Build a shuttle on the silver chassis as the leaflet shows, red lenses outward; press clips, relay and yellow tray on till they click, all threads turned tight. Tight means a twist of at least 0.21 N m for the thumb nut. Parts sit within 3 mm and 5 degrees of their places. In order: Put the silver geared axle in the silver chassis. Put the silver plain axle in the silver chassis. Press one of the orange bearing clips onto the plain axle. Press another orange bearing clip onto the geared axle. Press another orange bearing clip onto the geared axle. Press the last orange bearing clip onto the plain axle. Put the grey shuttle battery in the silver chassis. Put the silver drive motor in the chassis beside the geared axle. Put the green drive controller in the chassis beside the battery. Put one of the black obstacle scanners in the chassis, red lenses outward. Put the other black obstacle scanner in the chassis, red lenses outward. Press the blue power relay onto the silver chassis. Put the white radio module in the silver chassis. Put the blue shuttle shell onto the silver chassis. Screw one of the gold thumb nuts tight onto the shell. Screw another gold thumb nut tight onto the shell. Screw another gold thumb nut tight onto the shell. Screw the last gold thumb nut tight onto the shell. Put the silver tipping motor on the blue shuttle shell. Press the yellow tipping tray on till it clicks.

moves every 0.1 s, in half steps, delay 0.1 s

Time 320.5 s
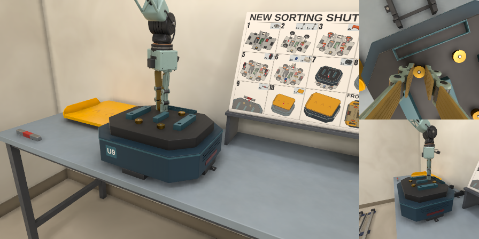C520 R481579509500600500555500416026e441428420

R500502500500544500500
R500502500500570500500
R500502500500580500500
R500502500500582500500
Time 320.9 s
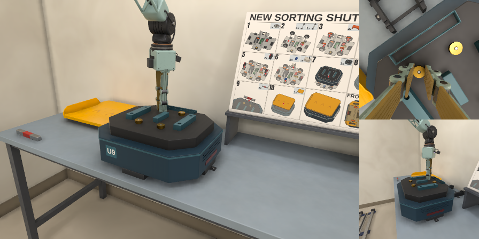C520 R481579509500600500529500404026e441428420

R500502500500582500500
R500502500500582500500
R500502500500582500500
R500502500500582500500
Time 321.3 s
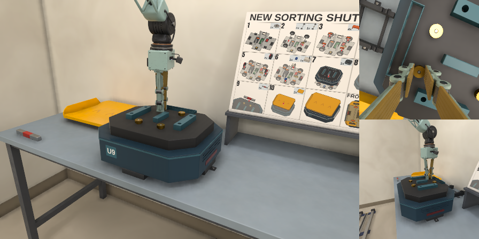C520 R481579509500600500469500405026e441428420

R500502500500580500500
R500502500500580500500
R500502500500580500500
R500502500500582500500
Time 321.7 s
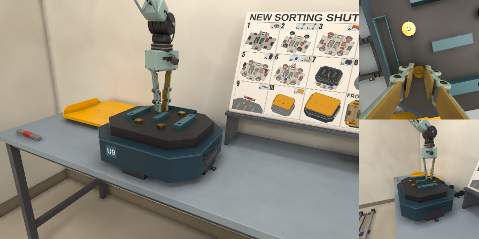C520 R481579509500600500421500439026e441427420

R500502500500582500500
R500502500500580500500
R500502500500580500500
R500502500500582500500
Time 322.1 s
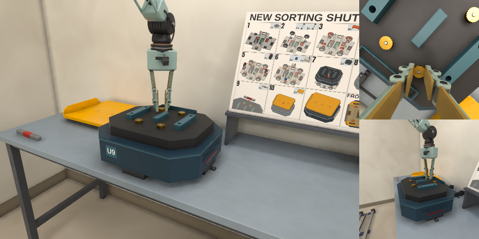C520 R481579509500600500400500495026e441427420

R500502500500582500500
R500502500500582500500
R500502500500582500500
R501502498500580500500
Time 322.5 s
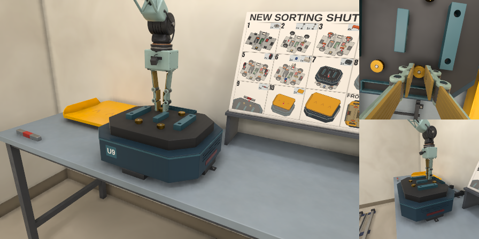C520 R481579509500600500415500553026e441428420

R501502498500580500500
R501502498500582500500
R500502500500582500500
R500502500502582501500
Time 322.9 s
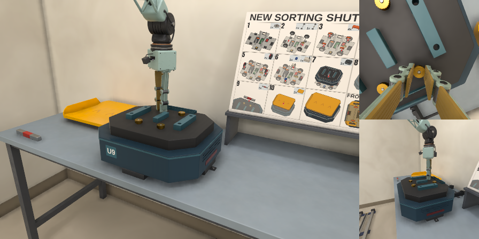C520 R481579509500600500460500592026e441428420

R501502498502580501500
R501502498500580500500
R501502498500580500500
R501502498500580500500
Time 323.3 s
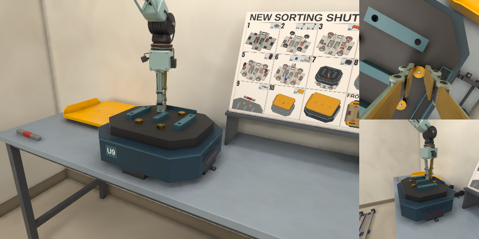C520 R481579509500600500519500598026e441428420

R501502498500582500500
R501502498500582500500
R501502498500580500500
R501502498500582500500
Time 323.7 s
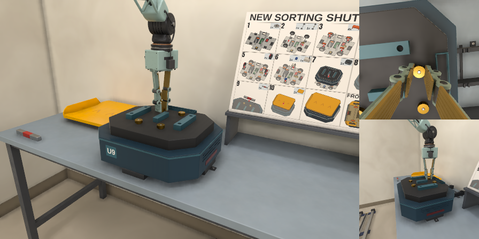C520 R481579509500600500572500570026e441428420

R501502498500582500500
R501502498500580500500
R501502498500582500500
R501502498500578500500
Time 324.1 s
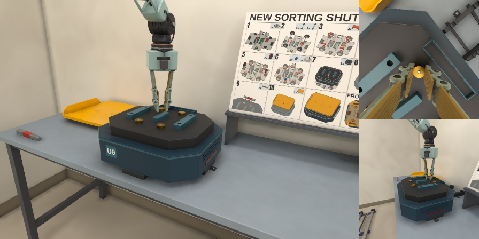C520 R481579509500600500599500517026e441428420

R501502498500550500500
R501502498500518500500
hold
R501502498500500500500
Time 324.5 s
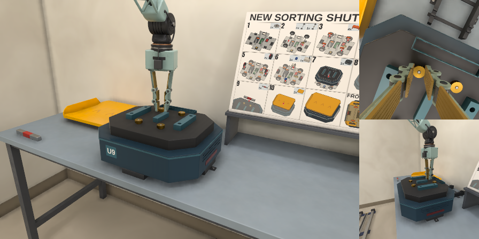C520 R481579509500600500598500479026e441428420

hold
R501502498500500500510
hold
hold
R500500500
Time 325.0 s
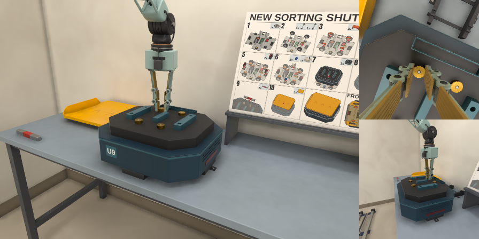C520 R481579509500600500598500478030e441428420

R499498502500494500500
R500500500500468500500
R500500500500438500500
R500500500500420500500
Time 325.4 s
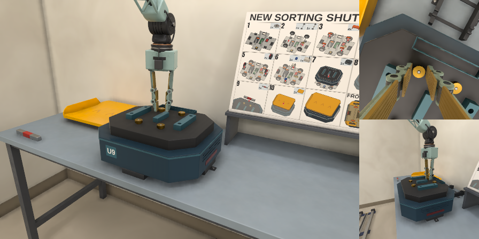C520 R481579509500600500599500488036e441428420

R500500500500418500500
R500500500500418500500
R500500500500418500500
R500500500500416500500
